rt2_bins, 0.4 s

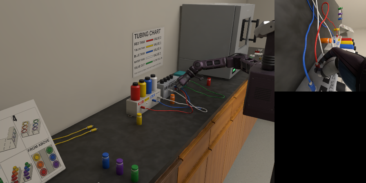R 605 -252 55, 62 -8 -78, -3 99 -12, 3, tips 14 29 104, 13 51 105, 6 38 52, -8 36 47, -19 35 42. Base. Camera -96 1279 653, 52 -78 -35, -83 -56 1

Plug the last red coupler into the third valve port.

0 130 128 128 128 129 133 255 128 128 128 128 128 128 128 128 129 128 128 128 128 128 128 128 128 128
